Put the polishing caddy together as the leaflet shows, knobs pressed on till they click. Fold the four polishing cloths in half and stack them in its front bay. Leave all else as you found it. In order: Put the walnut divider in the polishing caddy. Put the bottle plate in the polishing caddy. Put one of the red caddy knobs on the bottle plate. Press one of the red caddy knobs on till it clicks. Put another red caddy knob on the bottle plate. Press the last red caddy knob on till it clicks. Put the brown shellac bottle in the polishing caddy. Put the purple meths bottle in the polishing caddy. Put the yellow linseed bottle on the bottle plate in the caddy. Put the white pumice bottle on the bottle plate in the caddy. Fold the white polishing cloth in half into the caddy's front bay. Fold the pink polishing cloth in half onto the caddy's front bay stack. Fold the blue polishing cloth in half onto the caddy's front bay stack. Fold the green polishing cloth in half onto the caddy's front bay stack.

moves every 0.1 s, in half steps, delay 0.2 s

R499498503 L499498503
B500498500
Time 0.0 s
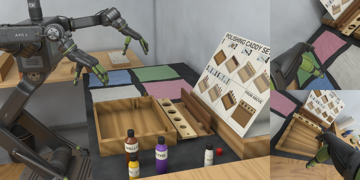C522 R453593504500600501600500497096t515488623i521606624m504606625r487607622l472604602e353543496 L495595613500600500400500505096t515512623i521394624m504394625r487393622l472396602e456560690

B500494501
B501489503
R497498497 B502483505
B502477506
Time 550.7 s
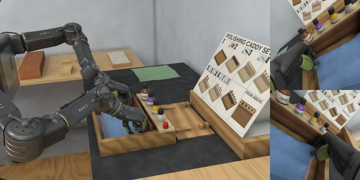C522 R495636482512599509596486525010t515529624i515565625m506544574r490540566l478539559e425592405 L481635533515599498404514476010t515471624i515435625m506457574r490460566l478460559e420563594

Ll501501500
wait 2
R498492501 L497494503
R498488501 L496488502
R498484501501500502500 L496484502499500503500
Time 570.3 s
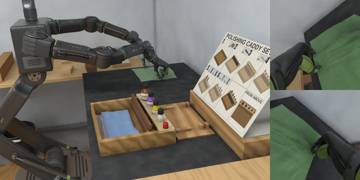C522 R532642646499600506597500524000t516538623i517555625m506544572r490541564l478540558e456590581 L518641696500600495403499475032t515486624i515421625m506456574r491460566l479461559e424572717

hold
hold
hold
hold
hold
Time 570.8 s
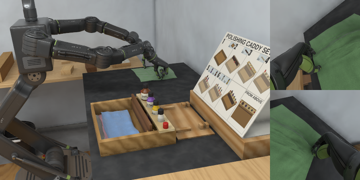C522 R532642646499600506597500524000t515538623i517555625m506544572r490541564l478540558e456590581 L518642696500600495403499475032t515486624i515421625m506456574r491460566l479461559e424572717

L497502497
L497504497i500499501
L497504497498500501500
hold
L499506498
hold
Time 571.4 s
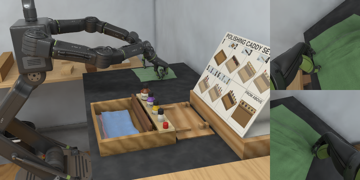C522 R532642646499600506597500524000t515538623i517555625m506544572r490541564l478540558e456590581 L518642696501600494403499475032t515486624i515421626m506456574r491460566l479461559e424573718

L497506497i500498500
Li500497500
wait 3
R499496498 Li501497500
R499490498
Li501496500
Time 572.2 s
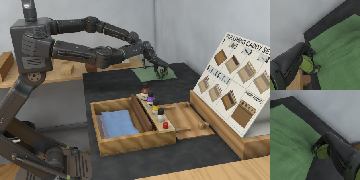C522 R532642646499600506597500524000t515538623i517555625m506544572r490541564l478540558e456590581 L518642696501600494403500475032t515486624i515422626m506456574r491460566l479461559e424573717

Rt500494501i499507500m500500502r500500502l500500501 L497506497
Rt500493501 Lt501499500
Ri499506500
Rl501500501
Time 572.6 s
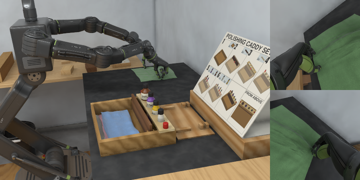C522 R532641646499600505597500524002t515534624i516559625m506544573r490541566l478540558e456590581 L518642696501600494403499475032t515486624i515421625m506456574r491460566l479461559e424573717

Li500496500
L499498498500500500500
Lt501500500
hold
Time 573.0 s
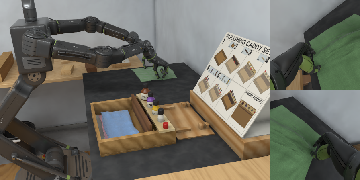C522 R532641646499600505597500524008t515530625i516563625m506544574r490541566l479540559e456590581 L518642696501600494403499475032t515486624i515421625m506456574r491460566l479461559e424573717

L497498499
hold
R497498497t500496500i499505500 Li500498501
R495498498
R492498497
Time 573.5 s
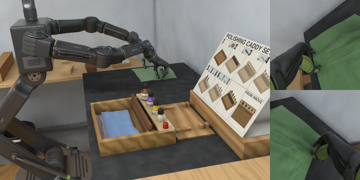C522 R532641646499600506597500524009t515530625i515564625m506544574r490541566l479540559e456590580 L519642696501600494403499475033t515486624i515420625m506456574r491460566l479461559e424573718

R492496497 Lt499500500
R492496497 Li500499500
R490496498
R489498496
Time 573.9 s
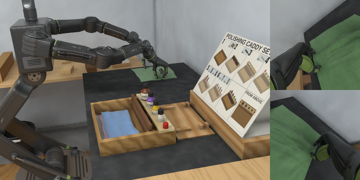C522 R530640646499600506597500524014t515527625i515567625m506544574r490541566l479540559e456590579 L519642696501600494403500475033t515486624i515420626m506456574r491460566l479461559e424573718

R492498497
R493498499
R495498498
R497502497
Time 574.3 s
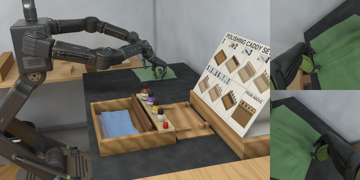C522 R529640645499600506597500524014t515527625i515567625m506544574r490541566l479540559e456591577 L519642696501600494403500475033t515486624i515420626m506456574r491460566l479461559e424573718

Li499499499
R497502499 Li499500499
hold
hold
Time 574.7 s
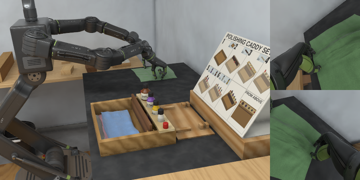C522 R529641645499600506597500524014t515527625i515567625m506544574r490541566l479540559e456591577 L519642696501600494403499475033t515486624i515420625m506456574r491460566l479461559e424573718

hold
R497498499
R497500499 Lt501500500
R497504499 Li501501501
R497504499
R497506499
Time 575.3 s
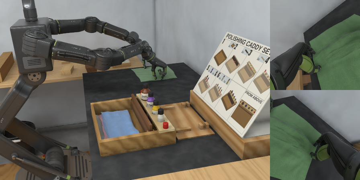C522 R529641645499600506597500524014t515526625i515567625m506544574r490541566l479540559e456591577 L519642696501600494403499475033t515486624i515420625m506456574r491460566l479461559e424573718

hold
hold
Li500502500
Ri500501501
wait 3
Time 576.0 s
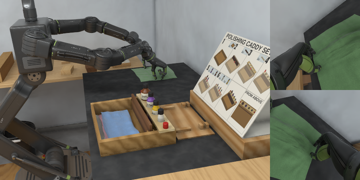C522 R529641645499600506597499524014t515526625i515566626m506544574r490541566l479540559e456591577 L519642696501600494403500475033t515486624i515420626m506456574r491460566l479461559e424573717

L497500499
Ri500502500 L497502499
Li500502499
L497504499
Ri500502500
Li500503500
L497504499
Ri499502501 Lt500499500
L497506499
hold
Ri500503500
hold
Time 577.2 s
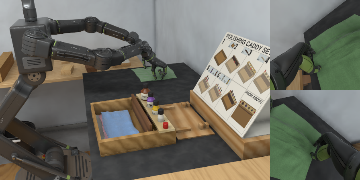C522 R529641645499600506597499524014t515526624i515567625m506544574r490541566l479540559e456591577 L519642696501600494403500475033t515486624i515421625m506456574r491460566l479461559e424573717

Li500503501
Rt500505500i500497501 Lt500495500i500506500
L495504498i500505500
Rt500506500i500495500 Lt500495500i501506500
R496506500t500506500i501493500 Li501501500
Rt500505500i501492500 Lt500496500
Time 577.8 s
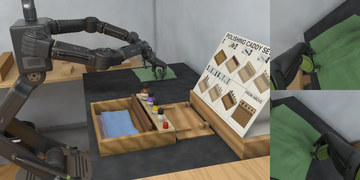C522 R529641645499600506597499524009t515530625i515565626m506544574r490541566l479540559e456591577 L519642696501600494403500475030t515484624i514421626m506456574r491460566l479461559e424573717

Rt500506499i500496499 Lt500496500
Rt500505500 Lt500497500i501505500m500500499
R495506498t500505500 Lt500493499i501510499m500500497r499499498l500499498
Rt500504500 Lt501489498i502513498r500500497l501500497
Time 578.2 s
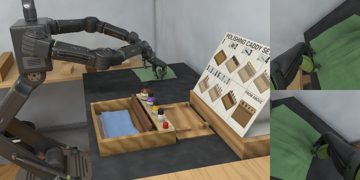C522 R529641645500600506597499524002t515537624i515564626m506544574r490541566l479540559e456591577 L519642696501600494403500475030t515483625i515420625m506456574r491460566l479461559e424573718

Rt500505499 L496504500i501513498m500500497r500500497l501500497
Rt500506500 Lt501492499i501511499m500500497r500500497l501500497
Lt500494499m500500497r500500497
R495506498t500504500 Lt500495499i501508499m500500497r500500497l500500498
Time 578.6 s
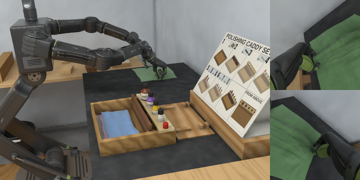C522 R529641645499600506597499524000t515542624i515564626m506544574r490541566l479540559e456591577 L519642696501600494403500475015t516473623i516430624m506456570r490460562l479461556e424573718

Lt500495499i501508498m500500497r500500497l500500498
Rt500504498i501492498r500500499l500500499 Lt500495500i501508499m500500497l500500498
Rt501508496i502487496m500500497r500500497l500500497 L497504499t500495500m500500497r500499498l500499498
Rt501508496i502486496 Lt500495500i500504500m500500497
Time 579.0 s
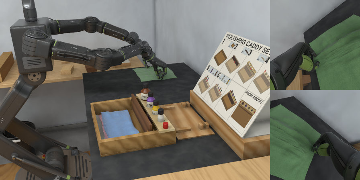C522 R529641645499600506597499524000t515546624i515564626m506544574r490541566l479540559e456591577 L518642696501600494403500475008t516470623i517438623m506456566r491460559l479461553e424573718

Rm500500497r500500497l501500497 Lt500493499i500504499m500499498l500499499
R496506500m500500497r500500497 Lt500493498i500504499m500499498r499499499l500499499
R494506501m500500497r500500497l500500498 L498504501t500492498i500504499
R493506499m500500497r500500497l500500498 L496504502r499499499l500499499
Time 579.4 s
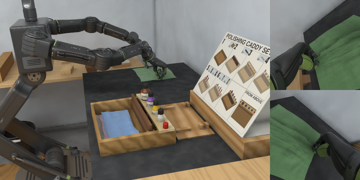C522 R529641645499600506597499524000t516546623i515561625m506544571r490541562l479540556e456592577 L518642696501600494403499475004t516468623i517442623m507455563r490459557l479459552e424573717

R493506499m500500497r500500497l500500498 Lr500498499
R493508499m500500497l500501498 L496502502i500502500
R492508497m500500497r500501497l500501498 L496502500
R490506498m500500497 Lt500494499
